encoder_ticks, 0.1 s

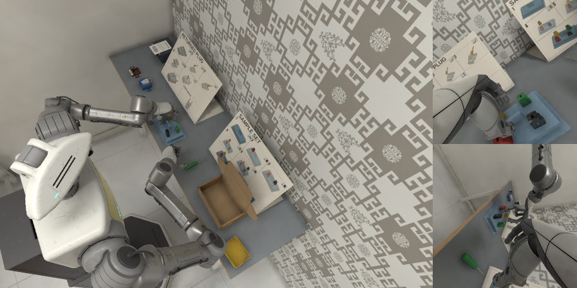R joints 44 15 -90 112 -8 -68 17, 449 160 140, 65 -5 -76, 8 100 1, 46, tips 12 8 134, 17 94 136, 7 47 80, -11 43 71. L joints -8 51 -22 118 16 -53 43, 497 407 83, 7 0 -100, -100 -1 -7, 43, tips 14 -21 134, 25 -80 135, 7 -81 135, -11 -43 72. Torso joints 913. Base. Camera 215 -379 1386, 30 37 -88, 87 -49 8
2544,2220,1021,3317,1954,1278,2244,46,12,8,134,17,94,136,7,47,80,-11,43,71,1957,2625,1802,3386,2224,1446,2534,43,14,-21,134,25,-80,135,7,-81,135,-11,-43,72,913,0,0,2048

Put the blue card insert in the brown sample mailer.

2544,2220,1021,3317,1954,1278,2244,46,11,9,134,17,94,136,7,47,80,-11,43,70,1957,2600,1792,3344,2204,1478,2524,36,15,-24,134,25,-75,135,7,-77,135,-11,-43,71,913,0,0,2048
